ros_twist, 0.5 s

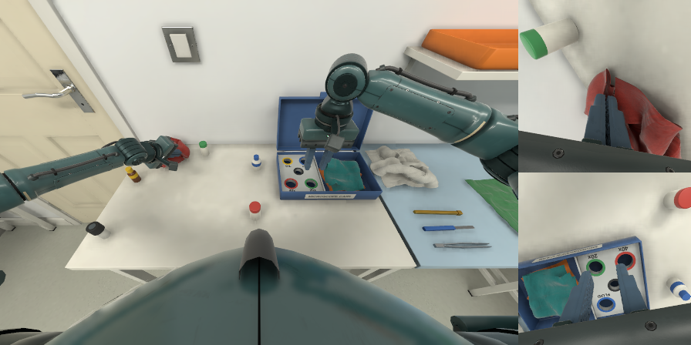R 426 -145 171, 0 2 -100, -1 100 2, 29. L 621 320 37, 73 -14 -67, -41 69 -59, 2. Base. Head 0 48. Camera 108 0 492, 67 0 -74, 0 -100 0

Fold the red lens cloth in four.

right_twist: {linear: {x: 0.000, y: 0.000, z: 0.000}, angular: {x: 0.00, y: 0.00, z: 0.00}}
right_gripper: {position: 0.029}
left_twist: {linear: {x: -0.027, y: 0.002, z: 0.104}, angular: {x: -0.12, y: 0.14, z: 0.09}}
left_gripper: {position: 0.000}
cmd_vel: {linear: {x: 0.000, y: 0.000}, angular: {z: 0.000}}
head: {pan: 0.00, tilt: 0.00}
